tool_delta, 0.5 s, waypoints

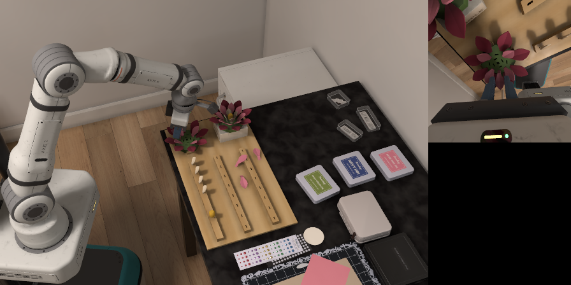R -131 1196 1059, -20 98 5, -12 3 -99, 20. Base. Camera 1258, -1 76 65, 100 2 0

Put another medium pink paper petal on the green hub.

R500500500501496501497 B500500500
